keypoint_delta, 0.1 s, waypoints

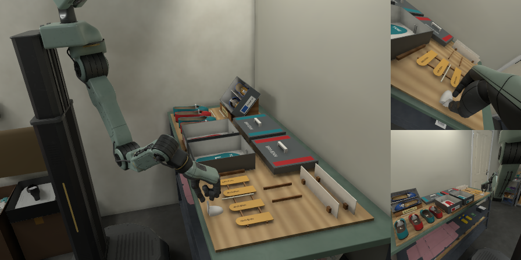R -7 683 910, 1 100 1, 99 -1 11, 4, tips 19 40 149, 21 73 150, 8 52 89, -13 49 80. Base. Camera 767, -3 41 91, 100 7 0

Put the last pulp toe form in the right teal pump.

R503512500495500500504500501t500500500i499501500m500500500r500500500 B500500500
